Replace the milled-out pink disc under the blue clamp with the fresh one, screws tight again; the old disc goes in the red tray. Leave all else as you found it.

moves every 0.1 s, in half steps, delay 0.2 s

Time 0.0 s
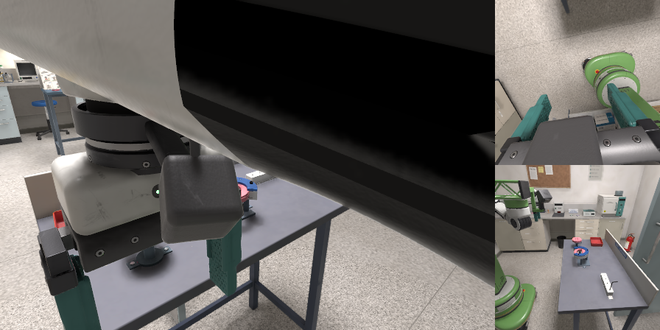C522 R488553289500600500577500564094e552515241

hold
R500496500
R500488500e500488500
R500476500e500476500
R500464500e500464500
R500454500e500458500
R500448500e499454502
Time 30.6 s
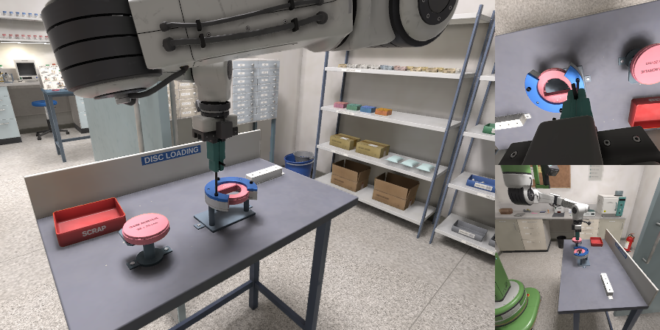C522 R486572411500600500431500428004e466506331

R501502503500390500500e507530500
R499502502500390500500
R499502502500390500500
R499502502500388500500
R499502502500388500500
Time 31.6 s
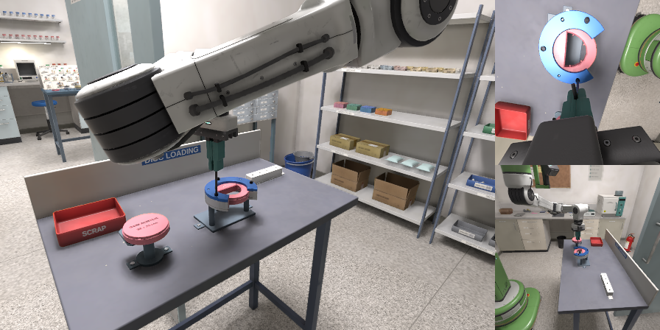C522 R485572412500600500594500466004e471522331

R498502499500390500500e503506499
R498502499500390500500e498498499
R498502499500390500500e500502500
R499502497500390500500e498494499
R499502497500388500500e503502499
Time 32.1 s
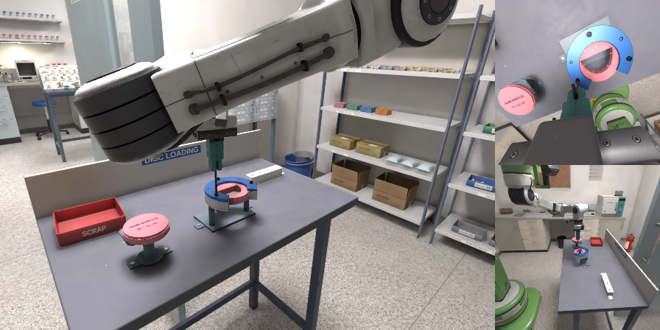C522 R485572411500600500580500560004e471522330

R499502497500388500500e501500498
R499502497500390500500e502504497
R499502497500390500500e499498497
R501502498500390500500e499498497
R501502498500390500500e503506499
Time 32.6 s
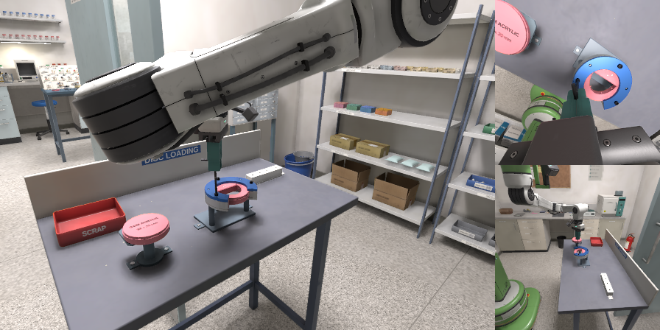C522 R485572411499600500492500600004e471522330

R501502498500390500500e501502498
R501502498501388498500e507512497
R501502498501396498500
R501502498500434500500
R501502498500474500500
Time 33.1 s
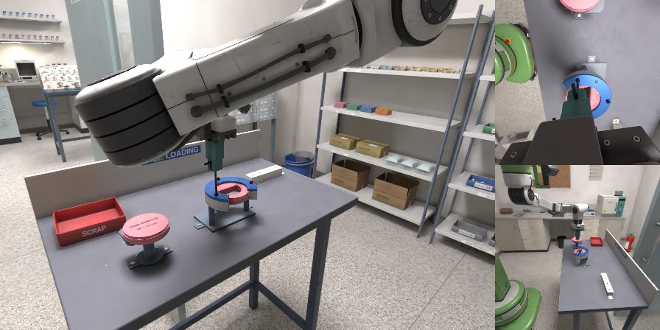C522 R485572411500600500413500549004e473524330

hold
hold
R502478504
R507456511e481474523
R519458538500510500500
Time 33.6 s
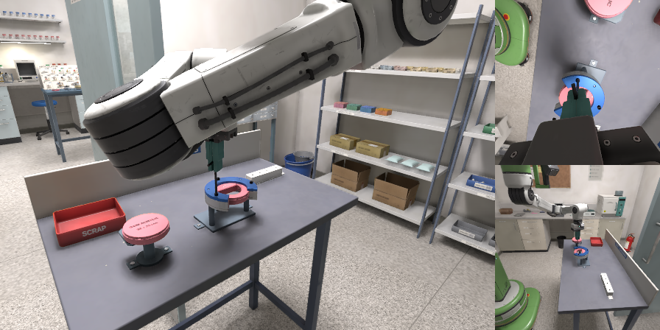C522 R485570411500600500408500539004e473526330

R530474561500520500500
R539492581500532500500
R544502591500542500500e480490608
R547510598500552500500e486486614
R548512596500558500500e494486612
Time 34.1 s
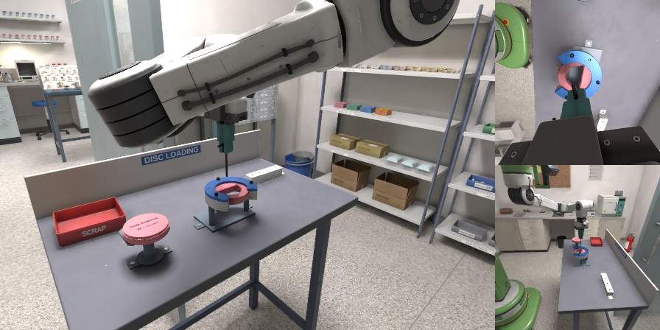C522 R493565427500600500419500558004e467521351

R547514595502564501500e502488607
R547516595502570501500e508488604
R545520594500572500500e515488604
R545524594501574498500e521488598
R546526592501574498500
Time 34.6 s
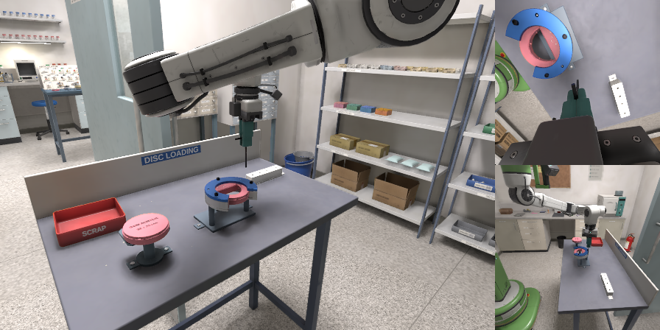C522 R506569453500600499466501594004e468517380

R546526592502574501500
R546526592502572501500
R545524594500568500500e545490590
R543524593500562500500e553490589
R543526593503556499500e557490585
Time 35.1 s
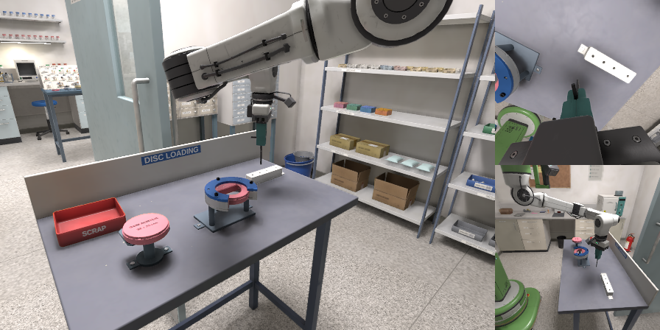C522 R518576478500600499531501595004e478515406

R544526591503548499500
R542524588502538501500
R534520571500526500500
R523514550500516500500
R512508526503506499500
